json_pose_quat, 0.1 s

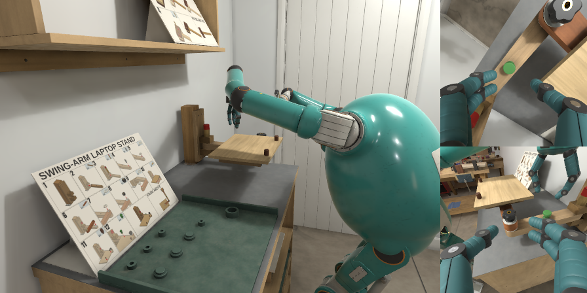R 526 -93 238, -18 92 -35, 98 19 -1, 45, tips 0 -32 145, 12 30 147, -12 30 147. L 601 91 221, 4 -1 -100, -87 49 -4, 50, tips 0 34 145, 12 -33 146, -12 -33 146. Base. Camera -310 1071 510, 69 -66 -29, -70 -71 -3
{"right": {"position": [0.526, -0.093, 0.238], "rotation": [0.440, -0.526, -0.633, -0.360], "gripper": 0.045, "thumb": [0.000, -0.032, 0.145], "index": [0.012, 0.030, 0.147], "middle": [-0.012, 0.030, 0.147]}, "left": {"position": [0.601, 0.091, 0.221], "rotation": [0.017, -0.503, 0.864, -0.016], "gripper": 0.050, "thumb": [0.000, 0.034, 0.145], "index": [0.012, -0.033, 0.146], "middle": [-0.012, -0.033, 0.146]}, "base": [0.000, 0.000, 0.000]}

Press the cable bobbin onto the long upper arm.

{"right": {"position": [0.526, -0.093, 0.242], "rotation": [0.441, -0.526, -0.632, -0.360], "index": [0.012, 0.031, 0.146], "middle": [-0.012, 0.031, 0.147]}, "left": {"position": [0.593, 0.092, 0.244], "rotation": [0.015, -0.503, 0.864, -0.014]}}
